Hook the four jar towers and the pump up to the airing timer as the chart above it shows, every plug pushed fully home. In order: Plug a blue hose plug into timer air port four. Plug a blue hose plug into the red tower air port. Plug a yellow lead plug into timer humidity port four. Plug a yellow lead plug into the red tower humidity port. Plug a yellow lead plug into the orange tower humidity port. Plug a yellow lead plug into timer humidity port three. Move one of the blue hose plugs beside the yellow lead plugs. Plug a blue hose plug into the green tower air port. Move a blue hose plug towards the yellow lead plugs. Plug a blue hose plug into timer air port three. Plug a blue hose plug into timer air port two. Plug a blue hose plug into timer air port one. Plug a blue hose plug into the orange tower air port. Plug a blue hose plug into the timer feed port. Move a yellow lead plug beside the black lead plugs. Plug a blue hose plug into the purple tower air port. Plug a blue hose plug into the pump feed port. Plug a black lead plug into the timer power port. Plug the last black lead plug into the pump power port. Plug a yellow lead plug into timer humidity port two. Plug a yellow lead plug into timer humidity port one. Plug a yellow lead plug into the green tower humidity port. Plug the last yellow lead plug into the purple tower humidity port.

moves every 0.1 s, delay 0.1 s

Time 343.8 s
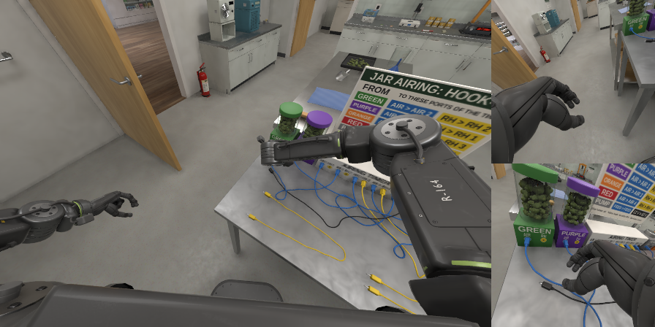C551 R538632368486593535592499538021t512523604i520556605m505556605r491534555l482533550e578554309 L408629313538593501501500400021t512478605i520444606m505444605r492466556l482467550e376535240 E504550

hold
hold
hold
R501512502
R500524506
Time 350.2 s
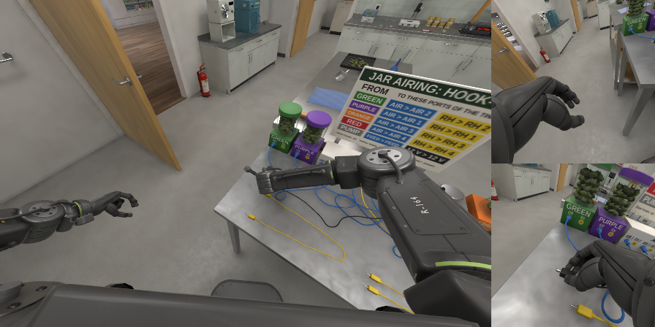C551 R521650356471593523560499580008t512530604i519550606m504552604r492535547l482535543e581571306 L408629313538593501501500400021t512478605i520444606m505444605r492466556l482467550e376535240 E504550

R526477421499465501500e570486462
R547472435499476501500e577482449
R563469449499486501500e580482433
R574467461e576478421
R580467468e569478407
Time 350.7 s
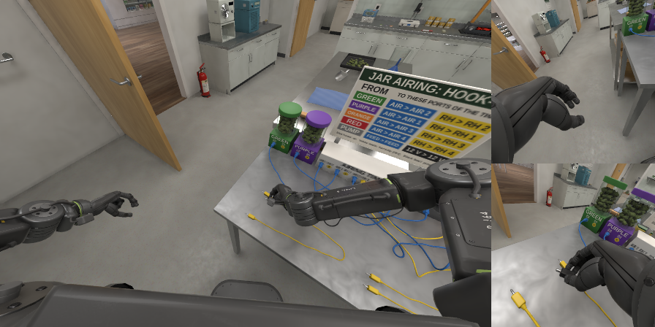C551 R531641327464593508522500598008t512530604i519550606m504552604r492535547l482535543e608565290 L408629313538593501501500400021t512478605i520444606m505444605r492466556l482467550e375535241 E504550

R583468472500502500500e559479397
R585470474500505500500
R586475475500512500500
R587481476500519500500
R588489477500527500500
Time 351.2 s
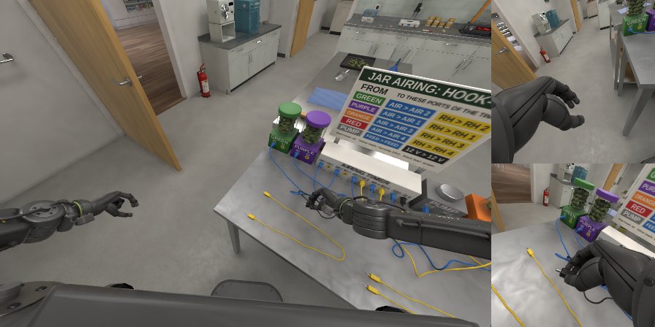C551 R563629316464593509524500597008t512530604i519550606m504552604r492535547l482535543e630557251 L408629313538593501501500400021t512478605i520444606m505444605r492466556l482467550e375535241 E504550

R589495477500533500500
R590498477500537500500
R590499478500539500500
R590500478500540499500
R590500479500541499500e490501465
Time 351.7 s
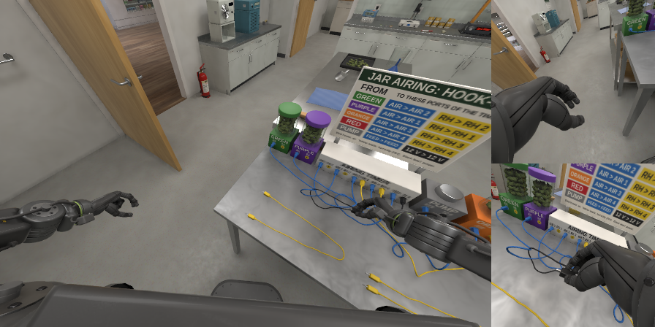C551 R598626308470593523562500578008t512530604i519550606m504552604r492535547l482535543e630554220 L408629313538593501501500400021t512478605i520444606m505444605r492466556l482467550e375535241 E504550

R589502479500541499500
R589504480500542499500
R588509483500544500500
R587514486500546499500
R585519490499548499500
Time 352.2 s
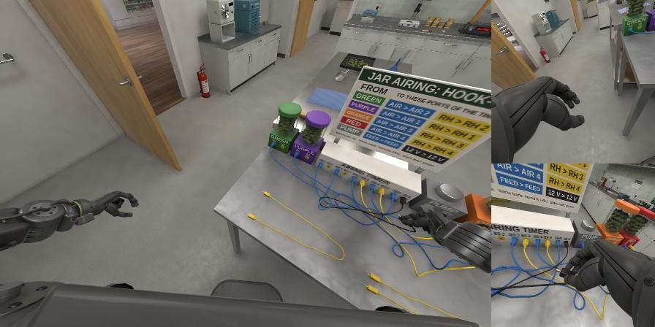C551 R633627301487593535594501534008t512530604i519550606m504551604r492535547l482535543e627554210 L408629313538593501501500400021t512478605i520444606m505444605r492466556l482467550e375535242 E504550

R583522492499549499500
R582524494499549499500
R580527496500548498500
R571537501500541498500
R559546508500532498500e498515581
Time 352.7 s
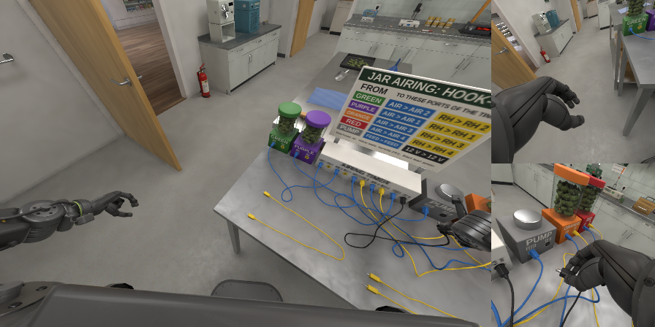C551 R667637297509593536596502470008t512530604i519550606m504551604r492535547l482535543e631556225 L407629313538593501501500400021t512478605i520444606m505444605r492466556l482467550e375535241 E504550

R543544516500520498500
R529536522500511498500
R515522519
hold
R501503505
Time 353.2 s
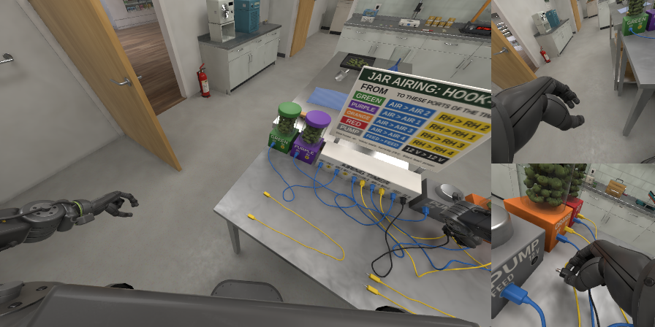C551 R684651301520593531583501445008t512530604i519550606m504551604r492535547l482535543e629562251 L407629313537593501501500400021t512478605i520444606m505444605r492466556l482467550e375535241 E504550

hold
R500500501
hold
hold
hold
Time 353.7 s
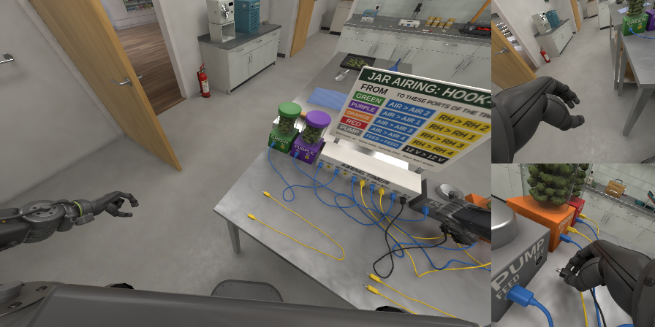C551 R686653303521593531583500444008t512530604i519550606m504551604r492535547l482535543e629563253 L407629313538593501501500400021t512478605i520444606m505444605r492466556l482467550e375535241 E504550

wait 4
R499500499
hold
hold
hold
R502497504499504501500
R505496510498507501500
R508496516498507501500
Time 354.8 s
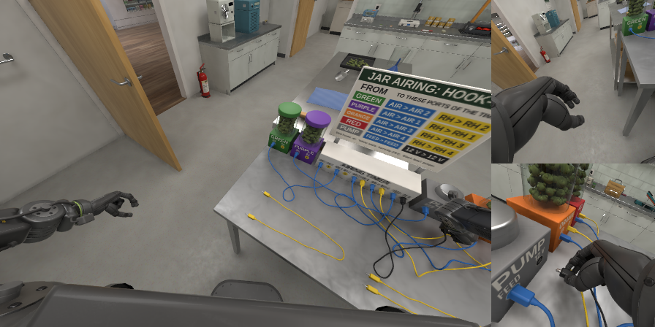C551 R686653304521593530582500443008t512530604i519550606m504551604r492535547l482535543e629563254 L407629313538593501501500400021t512478605i520444606m505444605r492466556l482467550e375535241 E504550

R509498517
R508499513
hold
hold
hold
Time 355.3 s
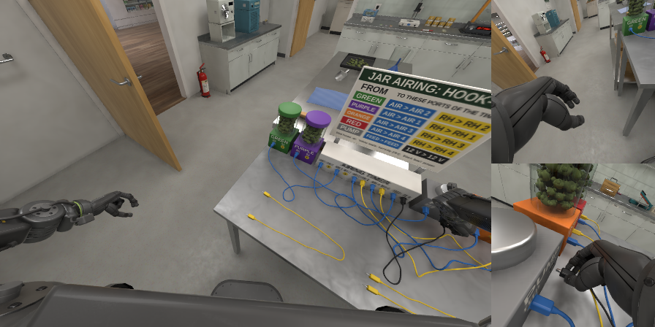C551 R689652309522594528579500438008t512530604i519550606m504551604r492535547l482535543e626567261 L407629313538593501501500400021t512478605i520444606m505444605r492466556l482467550e375535241 E504550

hold
hold
R501499502
R503499504
R504499507t503527487m501488494r499501499
R505499507
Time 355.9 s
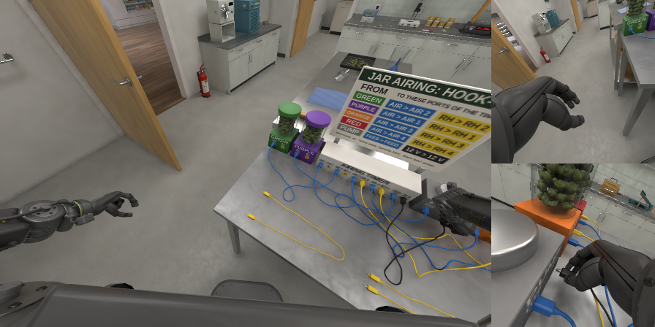C551 R689652310522594528579500439008t512530604i519550606m504551604r492535547l482535543e625567262 L407629313538593501501500400021t512478605i520444606m505444605r492466556l482467550e375535241 E504550

R504499506
hold
R501500502
hold
R500501502501500500500
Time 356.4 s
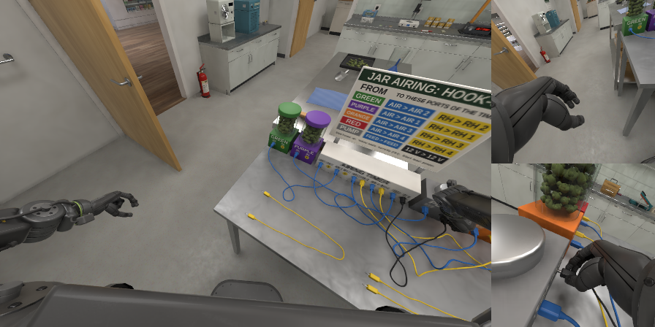C551 R691652312522594527579499438008t510530604i519550606m506551604r491536547l481535543e624569265 L408629313538593501501500400021t512478605i520444606m505444605r492466556l482467550e375535242 E504550

Rt506527487
Rt507532483i497481492m498485493
R498501504502503499500t510541472i496475487m497479488
R498502507503505498500t510542470
R498503509504504497500i494474486m497478487
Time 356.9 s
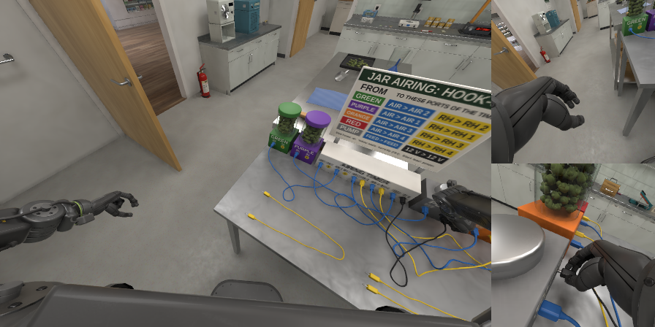C551 R691652312523593528578500438007t511530604i520549606m506551604r491536547l481535543e624569265 L408629313538593501501500400021t512478605i520444606m505444605r492466556l482467550e375535242 E504550

R499503509505502497500t510542470
R500503509
R502502510502499500500
R502501511500499501500
R502501512499500501500
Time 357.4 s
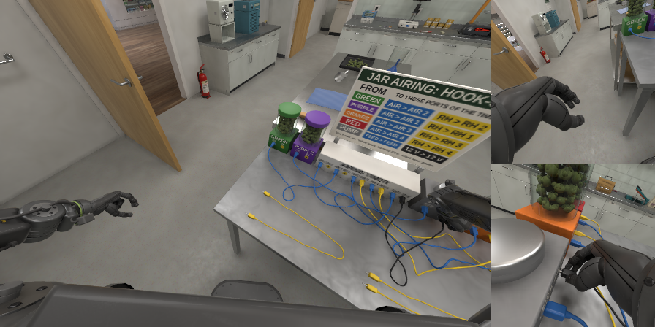C551 R691652314527591531575500434007t510531603i520549606m506552604r491536547l481535543e623571268 L408629314538593501501501400021t512478605i520444606m505444605r492466556l482467550e375535242 E504550

R501502510500500501500
R500503509501500500500
R500503508502499500500
hold
hold
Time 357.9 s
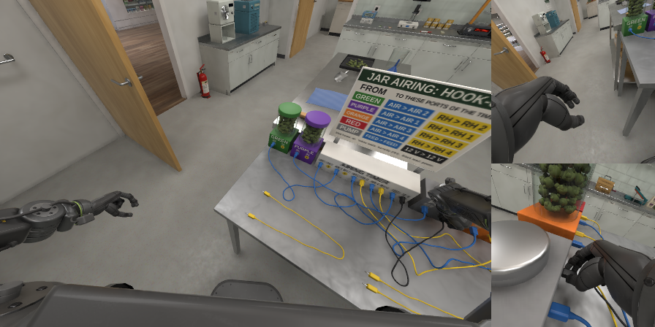C550 R692652315527592530574500433007t510531603i521550606m506552604r491536547l481535543e622572270 L408629314538593501501501400021t512478605i520444606m505444605r492466556l482467550e375535243 E504550

hold
R501502504t507534481i495479491m498483492
R501501500t502513496i498493498m499494498
R501501499t500499500i500501500m501500500
R500499499t501499500m502501500
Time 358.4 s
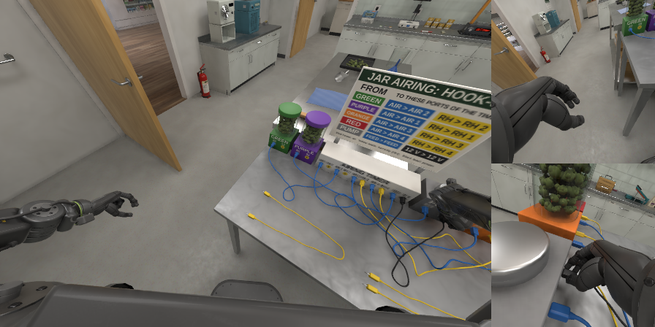C551 R692652314527591531575500434009t509530604i521550606m504552604r491536547l481535543e623571268 L408629313538593501501500400021t512478605i520444606m505444605r492466556l482467550e375535242 E504550

R497490496t501499500i500502500m501501500
R493478490t501498500i500502500m500501500
R485462479t501493500i499506499m500505500r500499501l500500501
R476453469500498500500t502494500i499505499m500506500
R465454462500489500500i499503499m500503500r500498505l501498504
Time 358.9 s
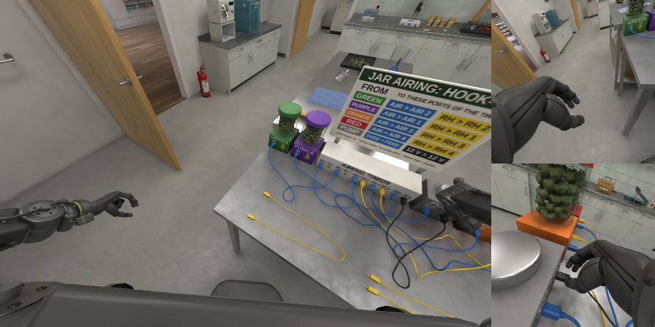C551 R689645309527591531575500434018t510525604i520555606m506557605r491535547l481535543e626565260 L407629313537593501501500400021t512478605i520444606m505444605r492466556l482467550e375535241 E504550

R456461461500477500500t502498501m500499501l501499503
R451474467500466501500i500499500m500497500l501499505
R450485474500459501500e497490421
R451493480500456501500t501500500r500500502l500499503e492493432
R452497483500454501500l500500501e488494440
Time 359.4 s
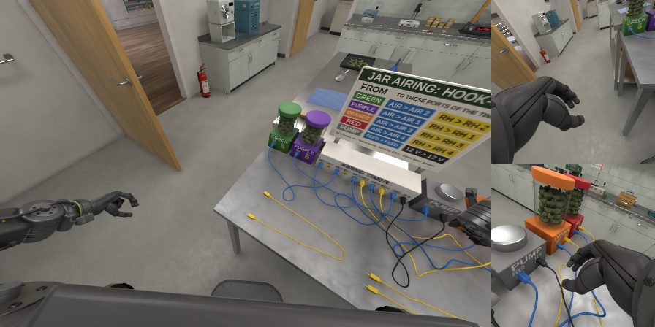C551 R672633298514592537593500464022t512522605i520556605m506557605r491534552l482533548e632554229 L407629313538593501501500400021t512478605i520444606m505444605r492466556l482467550e375535241 E504550

R453499483500454501500l500500501e486491446
R453500483499453500500r500500502e486490453
R452500483499453500500
R452499484499453500500
R453499484500454500500
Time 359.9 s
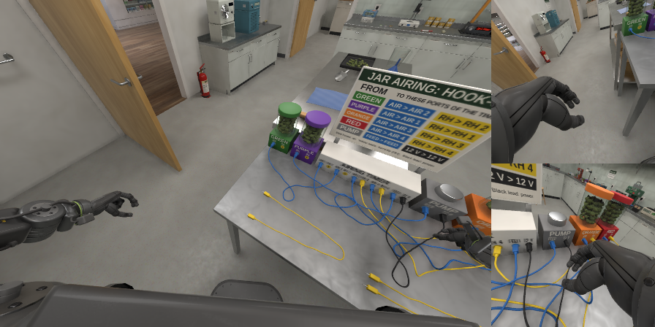C551 R653633292491592537597500525022t512522604i520556605m506557605r491534555l482533550e627552209 L408629313538593501501500400021t512478605i520444606m505444605r492466556l482467550e375535242 E504550

R453499484500454500500
R454500484500454500500
R454500485499454500500
R459500487500459501500
R466500489500467501500
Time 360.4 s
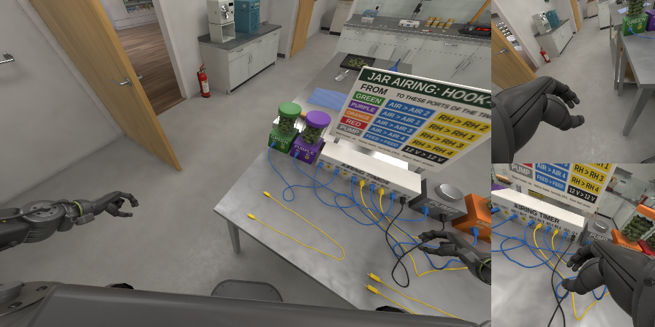C551 R635633286472593524564499577022t512522604i520556605m506557605r491534555l482533550e624543203 L408629313538593501501500400021t512478605i520444606m505444605r492466556l482467550e375535242 E504550

R478500493500478501500
R488500495
hold
R498500499
hold
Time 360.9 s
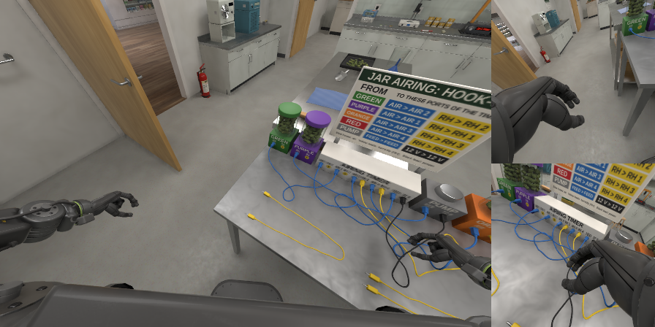C551 R627633283466593517544500590022t512522604i520556605m506557605r491534555l482533550e624538206 L408629313538593501501500400021t512478605i520444606m505444605r492466556l482467550e375535241 E504550

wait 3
R500500500
hold
hold
B498504496
B494516483
R499499499 B489530468
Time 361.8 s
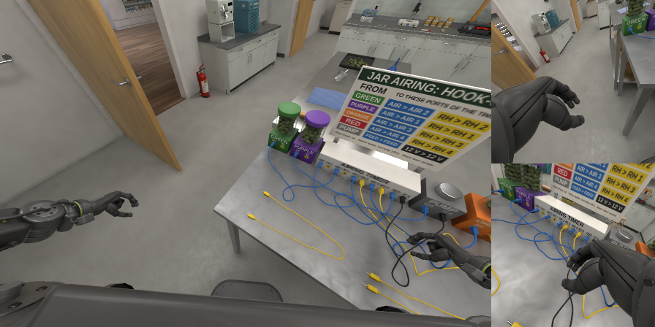C551 R627633283466593516544500590022t512522604i520556605m506557605r491534555l482533550e624538207 L407629313537593501501500400021t512478605i520444606m505444605r492466556l482467550e374535241 E504550

B486540459
B486539460
B489529471
B495513487
hold
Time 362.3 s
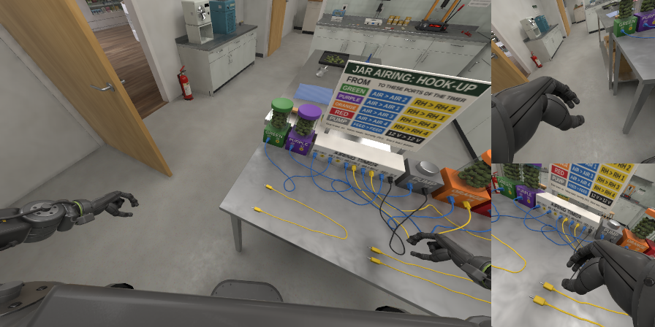C550 R629632284467593517544499590022t512522604i520556605m506557605r491534555l482533550e629538208 L409630314538592501501501400021t512478605i520444606m505444605r492466556l482467550e379535243 E504550

hold
hold
hold
hold
hold
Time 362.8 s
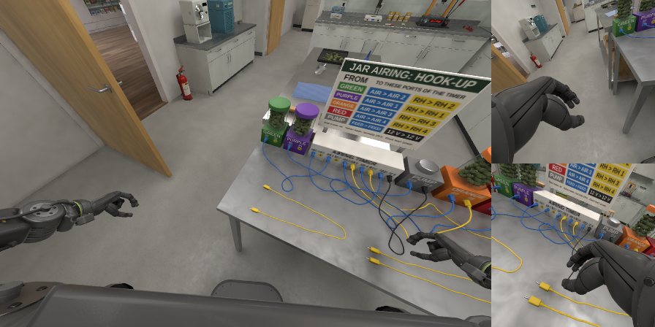C551 R627633284466593517544500590022t512522604i520556605m506557605r491534555l482533550e624538206 L407629313537593501501500400021t512478605i520444606m505444605r492466556l482467550e374535241 E504550

hold
hold
hold
hold
hold
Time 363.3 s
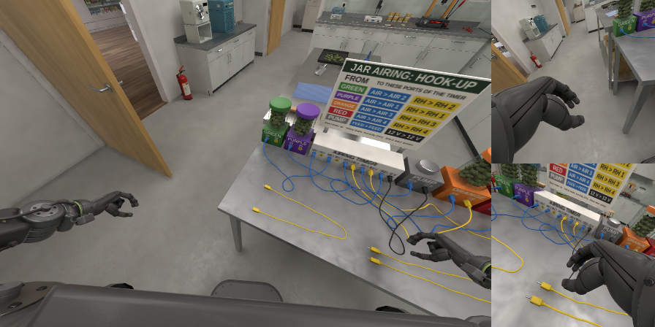C551 R627633284466593517544500590022t512522604i520556605m506557605r491534555l482533550e624538206 L407629313537593501501500400021t512478605i520444606m505444605r492466556l482467550e374535241 E504550

R498501499
R496512500
R494524501
R492534503
R490536504
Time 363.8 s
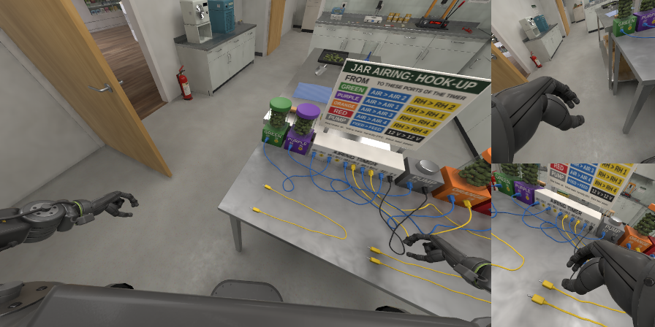C551 R626637284466593517544500590022t512522604i520556605m506557605r491534555l482533550e625541206 L408629313538593501501500400021t512478605i520444606m505444605r492466556l482467550e375535241 E504550

R492528503
hold
hold
hold
hold
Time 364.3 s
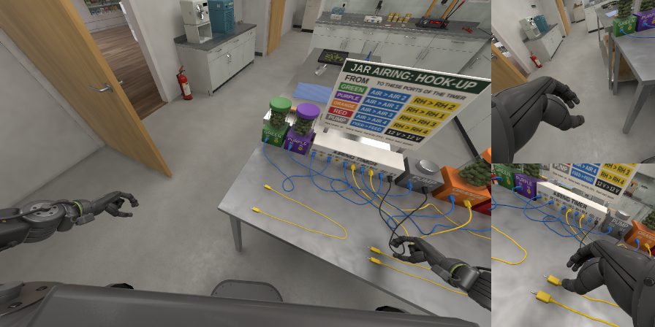C551 R624646285466593517544500590022t512522604i520556605m506557605r491534555l482533550e626552206 L407629313538593501501500400021t512478605i520444606m505444605r492466556l482467550e375535241 E504550

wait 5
Re501497503
Re502496504
Re502496505
R499502500e502497506 Le500501500
R497511502
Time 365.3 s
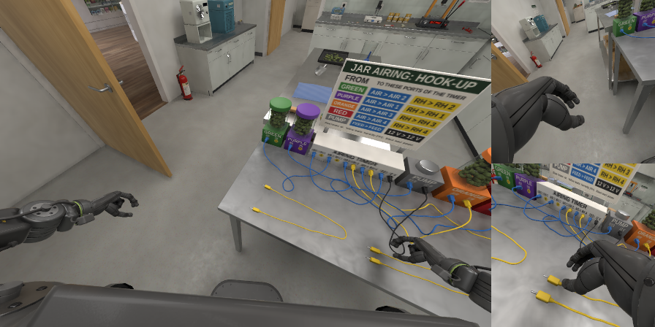C551 R624646285466593516544500590022t512522604i520556605m506557605r491534555l482533550e626551206 L408629313538593501501500400021t512478605i520444606m505444605r492466556l482467550e375535241 E504550

R493522504
R490531506500500500500
R490534506e508518527
R490531505e511508539
R490524505500500499500t500502500i500497500m500498500
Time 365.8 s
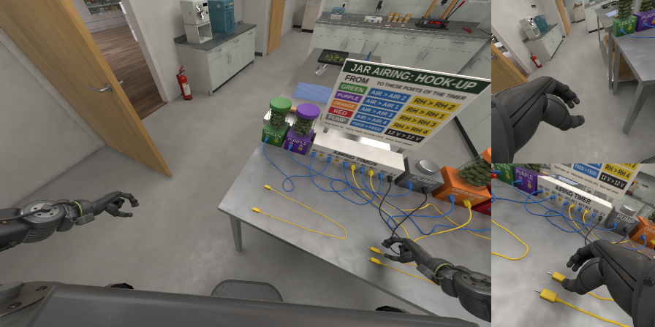C551 R622654286466593516544500590022t512522604i520556605m506557605r491534555l482533550e627557211 L407629313538593501501500400021t512478605i520444606m505444605r492466556l482467550e375535241 E504550

R491515504t500505500i500495500m500496500
R494508502i500495500m500496500
Rt500504500i500495500m500496500
Rt500504500i500495500m500496500
Rt500499500i500499500m500496501
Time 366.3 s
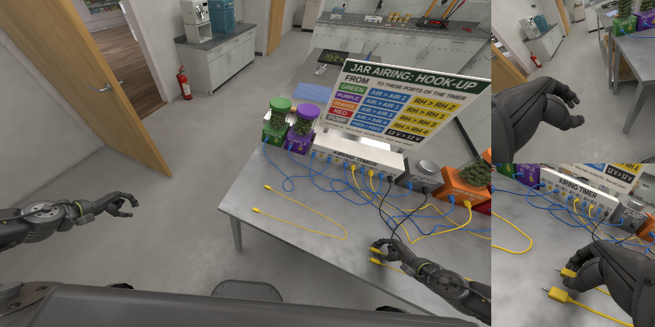C551 R619661288467593516544500590013t513526604i520551606m506552605r491534555l482533550e630557222 L407629313538593501501500400021t512478605i520444606m505444605r492466556l482467550e375535241 E504550

Rt500501499i500498499m499500500
Rt501513496i499494498m499496498r500500499l501500499
Rt503524491i498489496m499492496r500500498l501500498
Rt504529487i497486494m499488494
Ri497485494r500500498l500500498
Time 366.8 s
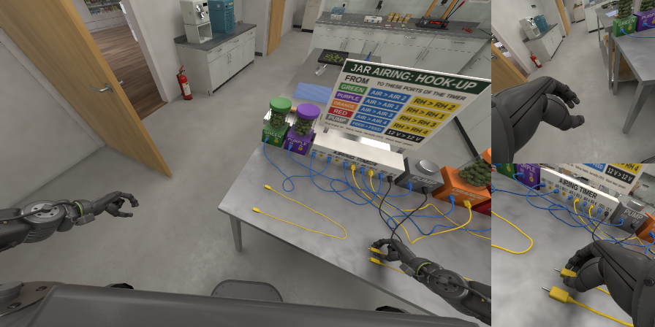C551 R619661288467593516544500590009t512528604i520549605m505551605r491534554l482533549e631557222 L408629313538593501501500400021t512478605i520444606m505444605r492466556l482467550e375535241 E504550

Ri497484493m500487493r500500498l500500498
Rm500487494r500500498
Rt503523490i498486494m500489495r500500498l501501498
R500498500t502519493i498488496m499491497r500500498
R501490499t503522491i498487495m500490496r500500498l500500498
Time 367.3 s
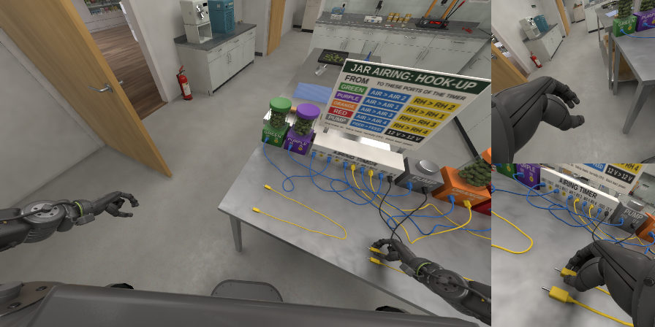C551 R619661288467593516544500590008t512529604i520549605m505550604r491533551l482533546e631557222 L408629313538593501501500400021t512478605i520444606m505444605r492466556l482467550e375535241 E504550

R502477502500501501500t502519493i498488496m500491496r500501498l500500498
R506462513501506501500r500501498
R509450527501511500500t502520492
R513445542501516500500t503522491r500501499l500501499
R513446549500518500500t504524490i497488495m499489495r500501499
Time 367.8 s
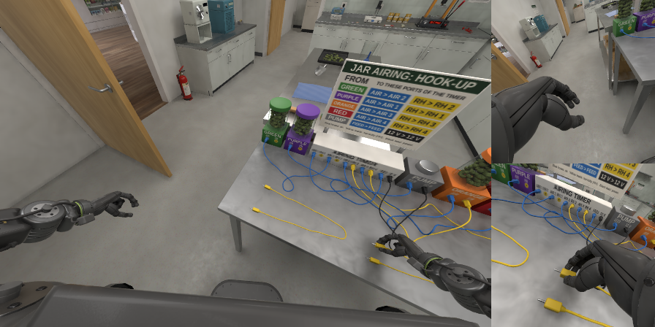C551 R621651291468593519549500587009t512528604i520549606m506550605r492534548l482534544e630552218 L407629313538593501501500400021t512478605i520444606m505444605r492466556l482467550e375535242 E504550

R511454545500517500500t504527488i497486494m499488494
R508463535499513501500t504528486i497485493m499487493r500501499
R505475521500508501500
Rt505528487
R501494503501502500500
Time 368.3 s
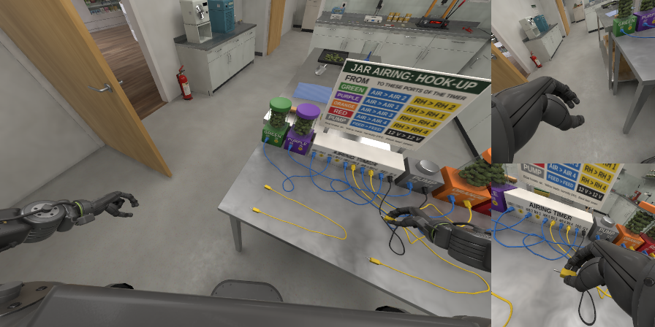C551 R625634306472593524565500576008t512529604i521548605m507550605r492536547l482535543e631543224 L408629313538593501501500400021t512478605i520444606m505444605r492466556l482467550e375535241 E504550

Rt504521492i496490496m498490495
Rt504520492m498491495
Rm498491496
hold
B501502503
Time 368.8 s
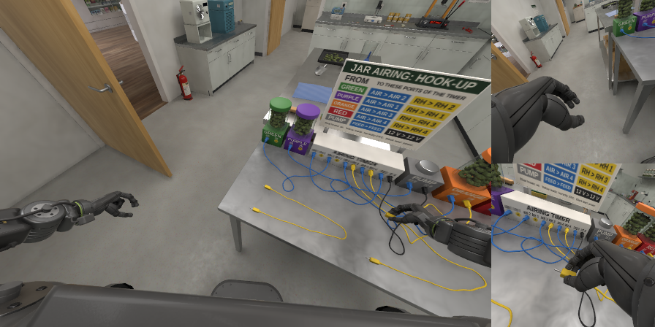C551 R625633308472593525567500575009t512528604i519549605m505550605r492536547l482535543e630543224 L407629313538593501501500400021t512478605i520444606m505444605r492466556l482467550e375535241 E504550

B505508514
B511517530
B516526547
B520533559
B523538568
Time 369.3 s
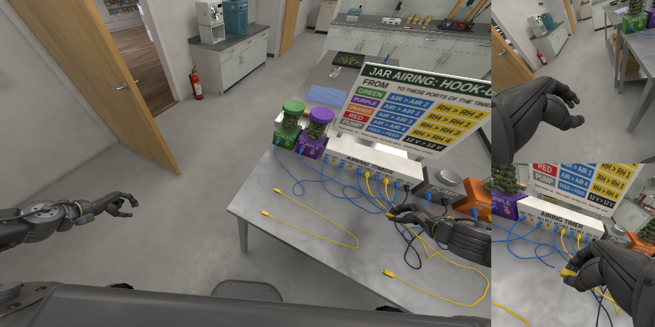C551 R624633308472592526566500575009t512528604i519549606m505550605r492536547l482535543e628543225 L407629314537593501501501400021t512478605i520444606m505444605r492466556l482467550e373536242 E504550

B524540571
B523539569
B520535562
R501499497500500500500 B517529552
B512521538
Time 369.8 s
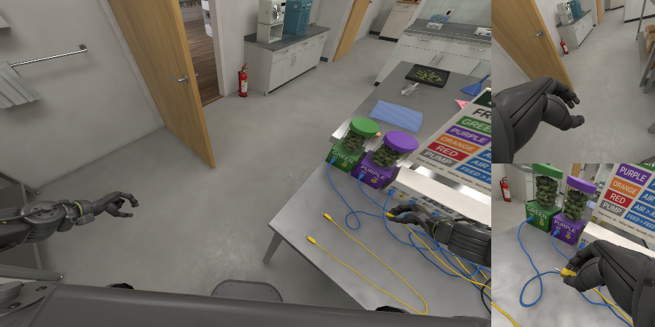C551 R626633307472593525566500575009t512528604i519549606m505550605r492536547l482535543e631543223 L408630313538593500501500400021t512478605i520444606m505444605r492466556l482467550e375535240 E504550

B507511520
hold
hold
hold
hold
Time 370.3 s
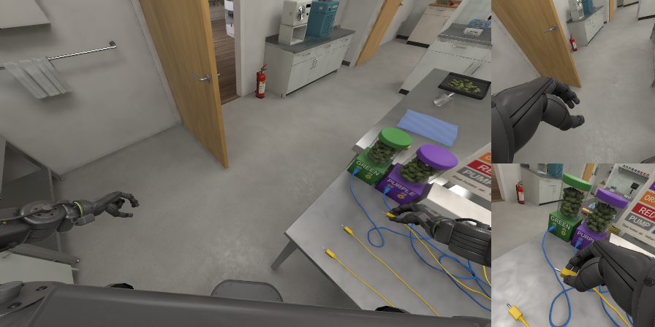C551 R626633307472593525567500575009t512528604i519549606m505550605r492536547l482535543e631543224 L408629313538593501501500400021t512478605i520444606m505444605r492466556l482467550e375535241 E504550

hold
hold
R499499499t502519493
hold
hold
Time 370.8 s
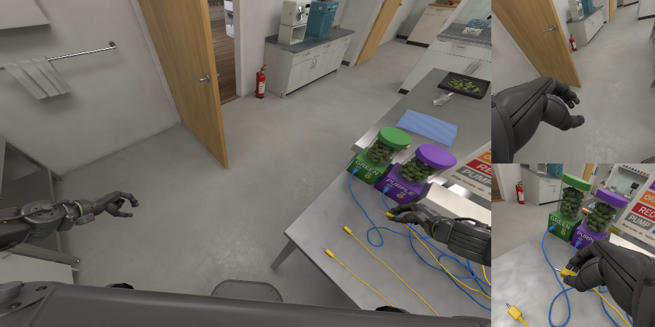C551 R626633308472593525566500575009t512528604i519549606m505550605r492536547l482535543e631543224 L408630313538593501501500400021t512478605i520444606m505444605r492466556l482467550e375535241 E504550

hold
hold
R501499499500501500500
R507500496500507500500
R516502492500516500500
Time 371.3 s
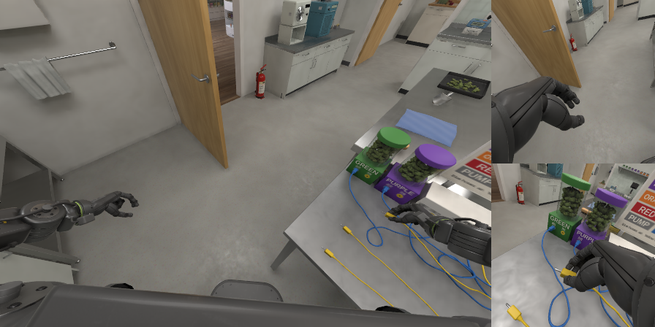C551 R625633308472593525567500575009t512528604i519549606m505550605r492536547l482535543e630543224 L408629313538593501501500400021t512478605i520444606m505444605r492466556l482467550e375535241 E504550

R527504487500527500500
R535505483500535500500
R541506481500541500500t502521491
R543507480500543499500t503524490i499487495m500490495
R544507480500545499500t503526488i498485494m500488494
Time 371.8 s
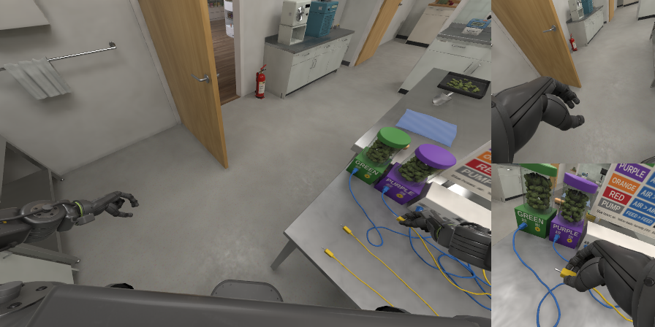C551 R634634304480593532585500553009t512528604i519549606m505550605r492536547l482535543e630543223 L407629313538593501501500400021t512478605i520444606m505444605r492466556l482467550e375535241 E504550

R545507480500545499500t503527487i498485493
R545507480500545500500
R545507480500545500500t504527487
R544506480499545500500
R544507481499546499500t506528487i496488495m498486493
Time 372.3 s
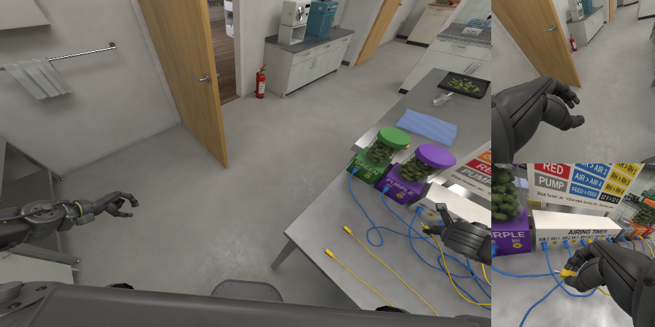C551 R654637296503592538599501490008t510528604i522547605m507551605r492536547l482535543e631547226 L407629313538593501501500400021t512478605i520444606m505444605r492466556l482467550e375535241 E504550

R544508482499546499500
R544512483499544499500
R542526489500538500500
R539538497500529500500
R533539506500519500500
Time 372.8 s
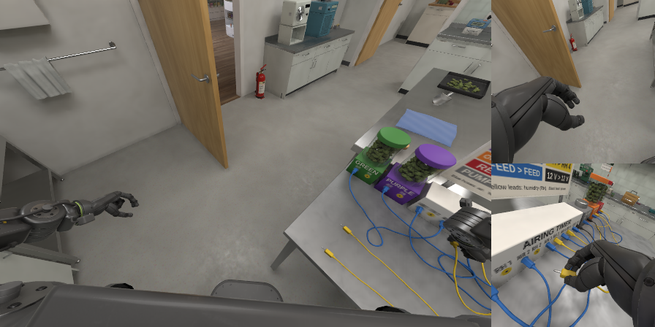C551 R673642289524593529577500436008t511529604i521548605m507550605r492536547l482535543e632555234 L407629313538593501501500400021t512478605i520444606m505444605r492466556l482467550e375535241 E504550

R528530512t507528487i496487494
R518517511
R509507507
hold
Rt504525489m498490494
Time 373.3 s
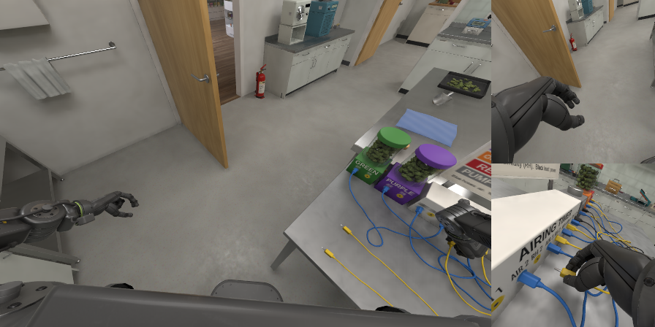C551 R683653292528593524565500424008t513528604i519549605m507549604r492536547l482535543e630566245 L407629313537593501501500400021t512478605i520444606m505444605r492466556l482467550e375535241 E504550

R500500500t503520492i499489496m498492496
Rt502520492
Rm499493497
hold
hold
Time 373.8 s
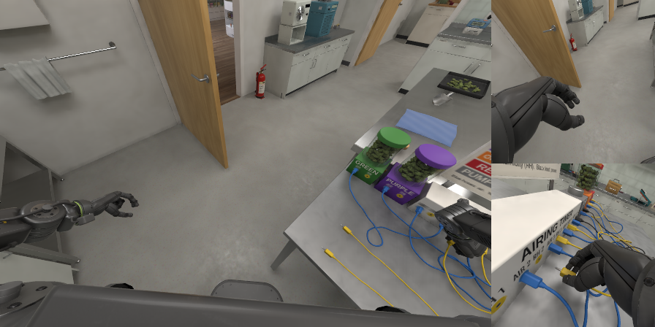C551 R683653292528593524565500424009t514528604i519550606m505549604r492536547l482535543e630567246 L407629313538593501501500400021t512478605i520444606m505444605r492466556l482467550e375535241 E504550

hold
hold
R505499503500497499500t501520492
R510499506500494499500
R514499510
R515499510
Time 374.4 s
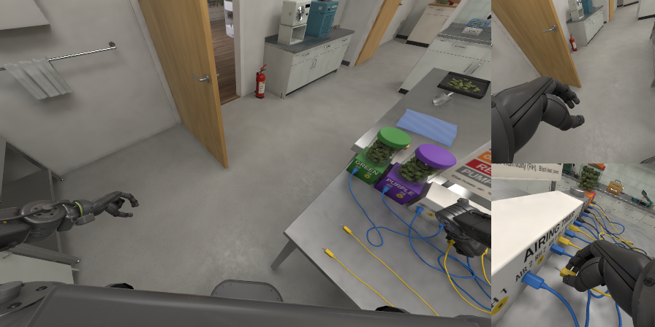C551 R684653293528593525567500426009t514528604i519550606m505549604r492536547l482535543e629567247 L407629313538593501501500400021t512478605i520444606m505444605r492466556l482467550e375535241 E504550

R511499508
Rt501522491i498487495m500491496
Rt500519492i499488495m500492496
R500499500
hold
